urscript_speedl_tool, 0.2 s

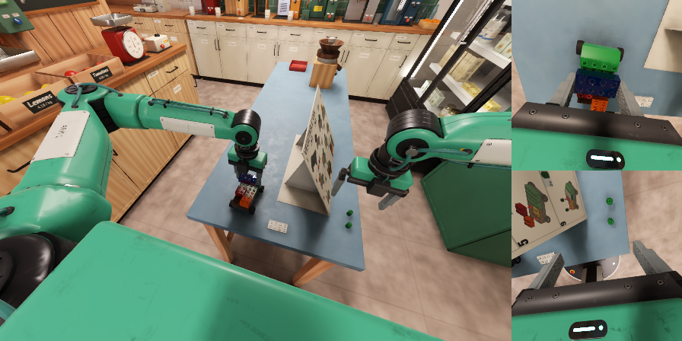R 274 400 240, 0 100 0, 94 0 -35, 110. L -26 470 361, -1 100 1, 93 1 -36, 62. Base. Head 17 50. Camera 573, 0 77 64, 100 0 0

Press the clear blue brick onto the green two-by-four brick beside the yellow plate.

speedl(in_tool([0.000, 0.000, 0.000, 0.00, 0.00, 0.00]), a=5) # right
rq_move(0) # right
speedl(in_tool([-0.007, 0.003, -0.001, 0.00, 0.00, 0.00]), a=5) # left
rq_move(137) # left
set_base([0.000, 0.000, 0.00])
set_head([0.00, 0.00])
